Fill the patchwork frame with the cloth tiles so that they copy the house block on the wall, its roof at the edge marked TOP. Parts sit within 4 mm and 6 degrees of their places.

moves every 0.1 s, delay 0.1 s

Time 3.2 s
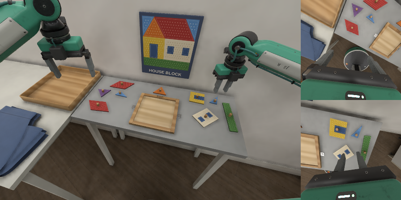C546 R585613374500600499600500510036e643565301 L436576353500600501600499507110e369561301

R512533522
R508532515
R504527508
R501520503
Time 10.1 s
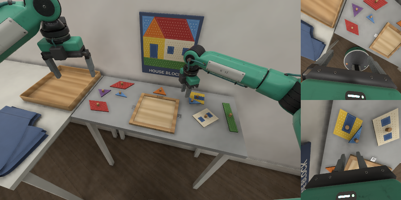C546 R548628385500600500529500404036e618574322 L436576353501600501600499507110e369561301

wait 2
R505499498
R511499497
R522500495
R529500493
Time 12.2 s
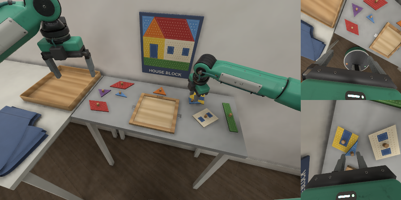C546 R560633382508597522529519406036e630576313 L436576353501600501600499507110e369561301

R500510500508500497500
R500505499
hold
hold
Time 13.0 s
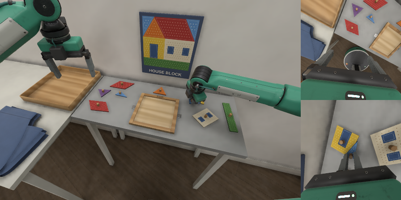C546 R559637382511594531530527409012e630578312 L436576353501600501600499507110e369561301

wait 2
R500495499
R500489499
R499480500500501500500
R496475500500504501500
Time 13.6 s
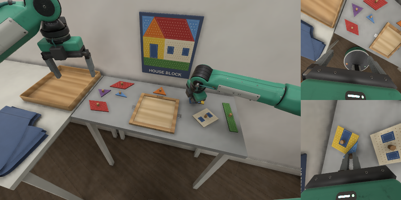C546 R559634382511594531530527408012e630576312 L436576353501600501600499507110e369561301

R487481500498513501500
R476491501496522501500
R466496503495529503500
R462498504495534504500
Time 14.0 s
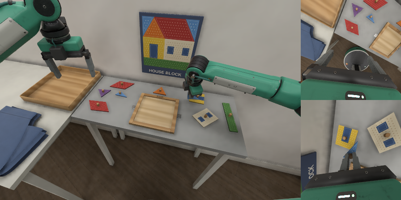C546 R552628383516596524506523403012e620576321 L436576353500600501600500507110e369561301

R459499503496536504500
R458499502497536505500
R458499503498535506500
R457500504498536506500
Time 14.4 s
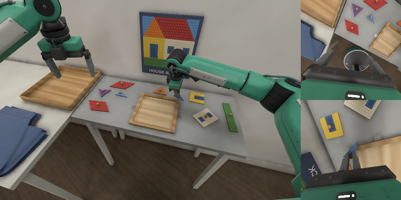C546 R534628384517598509453516413012e601579330 L436576353501600501600499507110e369561301

R457500504498536507500
R457499504500536507500
R457498505501536507500
R458499505502535506500
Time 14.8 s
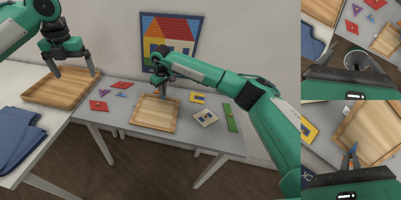C546 R514628386509600499413508451012e584583334 L436576353501600501600499507110e369561301

R463501504502531505500
R470502504502525505500
R482506503502515503500
R493510501502507501500
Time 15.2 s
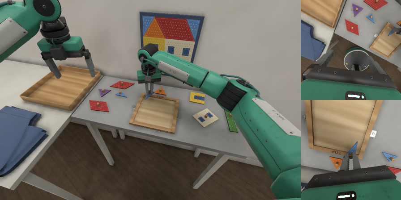C546 R499629388501600499400501492012e574585335 L436576353501600501600499507110e370561301

R499509499501502501500
R501505499
R502502499
hold
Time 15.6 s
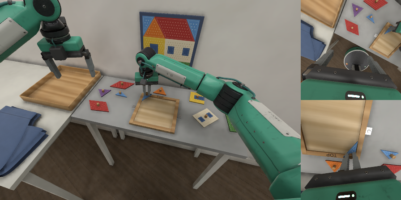C546 R498633389501600500400501495012e574587334 L436576353501600501600499507110e369561301

R501499499
hold
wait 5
R499499497501500500500
R497499495502500501500
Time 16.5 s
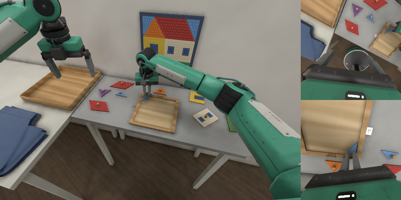C546 R498633388501600501400501495012e574587334 L436576353501600501600499507110e369561301

R497500495502499501500
R498502496502499501500
R499505497
R500508499
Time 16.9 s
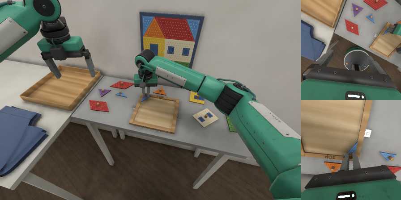C546 R497634387499600503400500494012e575588334 L436576353501600501600499507110e369561301

R500508500
R500505499
R500502499
R500501500
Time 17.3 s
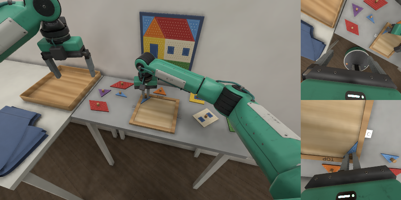C546 R496637387499600503400500494012e575590334 L436576353501600501600499507110e369561301

hold
hold
R501501500
hold
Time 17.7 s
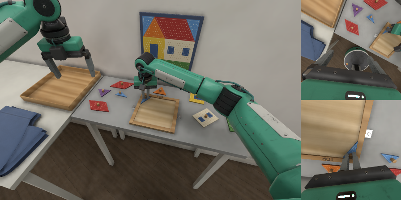C546 R496637387500600503400500494012e574590334 L436576353501600501600499507110e369561301

hold
R501497500
R501493500
R501490499
R501491498
R501494499
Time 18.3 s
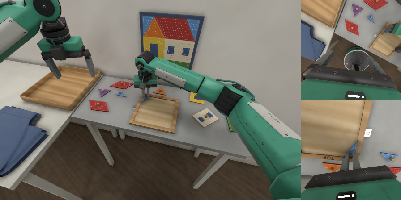C546 R496634387499600503400500494012e575588334 L436576353501600501600499507110e369561301

hold
hold
hold
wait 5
R502500500500500499500
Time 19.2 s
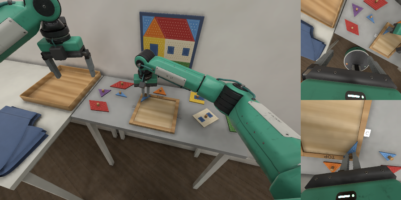C546 R496634387499600503400500494012e574588334 L436576353501600501600499507110e369561301

R502501500
R501503499
R501505499
R501505500
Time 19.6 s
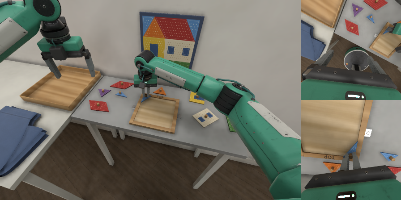C546 R497635388500600503400501494012e574588334 L436576353501600501600499507110e369561301

R501504500
R500503500
hold
hold
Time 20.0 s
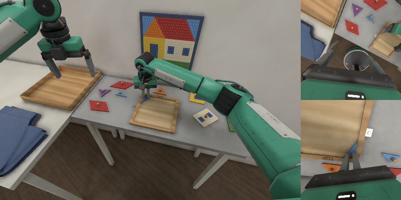C546 R496637388500600503400501494012e574589334 L436576353501600501600499507110e369561301

hold
R501500499499500500515
hold
hold
hold
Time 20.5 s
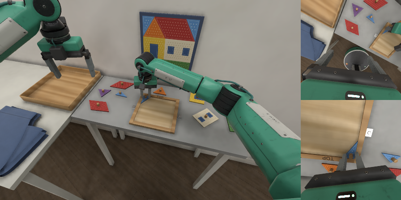C546 R496637388500600502400501494027e573589334 L436576353501600501600499507110e369561301

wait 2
R501494499
R501489499
R502483499501499500500
R506480498501498500509
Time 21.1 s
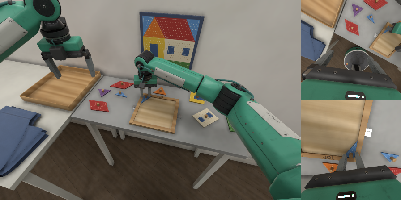C546 R497634388501600502400501494027e574587334 L436576353501600501600499507110e369561301

R517484495500494500500
R528492492499489500500
R540497489499485500500
R548499486500482500500
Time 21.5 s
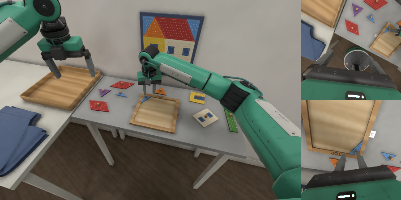C546 R505629386500600502402501482036e586586333 L437576353501600501600499507110e370561301

R551499485500481500500
R551499485499481500500
R551499485499481500500
R550500485499480500500
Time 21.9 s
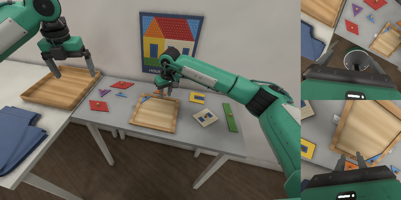C546 R527629380500600502411501454036e607585326 L436576353501600501600499507110e369561301

R550500485499480500500
R551499485500481500500
R551499486500481500500
R551499486499481500500
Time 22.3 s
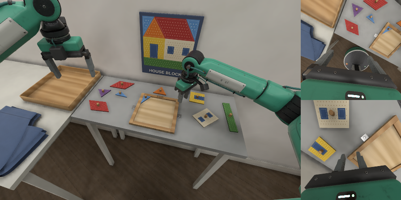C546 R550629374499600502429501430036e626583314 L436576353501600501600499507110e369561301

R550499486499481500500
R550499485500481499500
R550499485500480499500
R550499486500480500500
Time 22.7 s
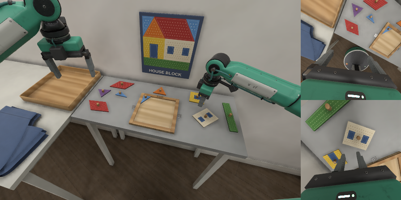C546 R572629368499600501452501412036e641580300 L436576353501600501600499507110e369561301

R550499486500481500500
R549500486499481499500
R545501487499482499500
R538501489500485500500
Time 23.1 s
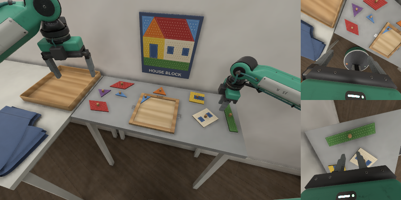C546 R591629363499600500477500403036e650576289 L436576353501600501600499507110e369561301

R526501492500490500500
R513501495500495500500
hold
R500499499
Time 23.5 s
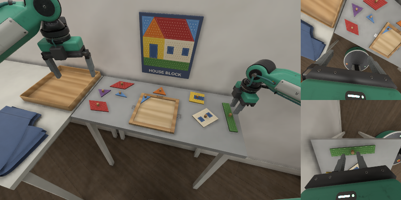C546 R604630359499600500493500400036e655574280 L436576353500600501600499507110e369561301

hold
hold
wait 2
R498499499
hold
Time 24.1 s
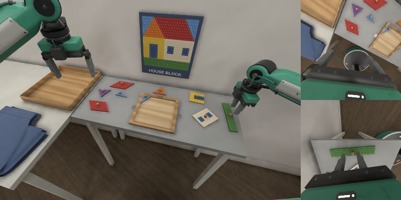C546 R604630359499600500493500400036e655574280 L436576353500600501600500507110e369561301

hold
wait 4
R498500498
R496503496500500499500
R495508496
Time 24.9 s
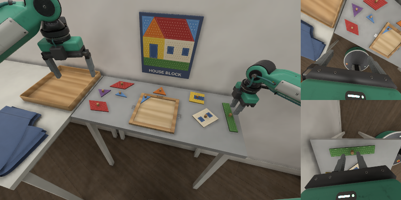C546 R603631359500600500493500400036e654574280 L436576353500600501600500507110e369561301

R497513497
R499516498
R499515499
R499510499
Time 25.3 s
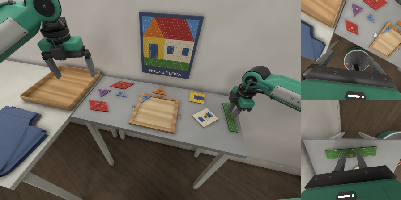C546 R602637358500600499493499400036e654576280 L436576353500600501600500507110e369561301

R500505499
R500501499
hold
R499499499501500500464
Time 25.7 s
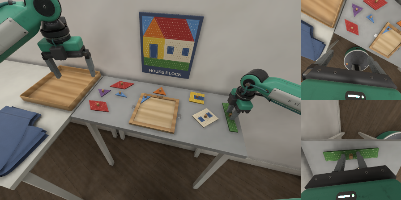C546 R602639358500600500493500400036e654577281 L436576353500600501600500507110e369561301

hold
R500499499
hold
hold
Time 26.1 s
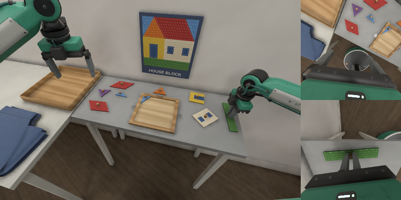C546 R602639358500600500493500400012e654577280 L436576353500600501600500507110e369561301

hold
R500494499
R499489499
R498480499500499499500
R494474499500498499500
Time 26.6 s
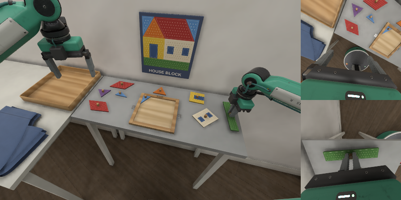C546 R602636358500600500494500400012e654576280 L436576353500600501600500507110e369561301

R483477498500493500500
R471486496500487500500
R460493495500482500500e488503522
R452498494500479500500e484505527
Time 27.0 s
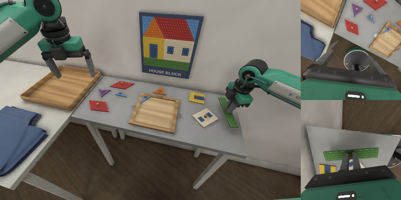C546 R590628357501600500512500401012e651575286 L436576353500600501600500507110e369561301

R448499494500478500500e480509530
R447499493500477500500e477509532
R447499493500477501500
R448499494500477501500
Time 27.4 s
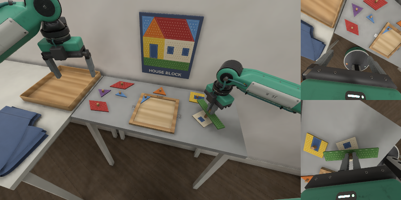C546 R567628354500600500545500411012e642579299 L436576353500600501600500507110e369561301

R448499494500477500500
R448499494500477500500
R448499494500477500500
R448499494500477501500
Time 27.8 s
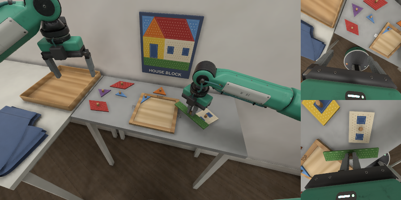C546 R547628352500600500570500429012e632582310 L436576353500600501600500507110e369561301

R448498494500477501500
R449499494500477500500
R449499494501478500500
R450499494501478501500
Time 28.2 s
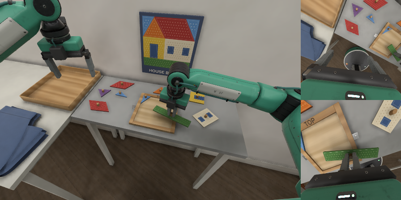C546 R521628350501600500592500462012e610584325 L436576353500600501600499507110e369561301

R457501495500481501500
R466505496500485500500
R480510497500491500500
R492513498500496501500
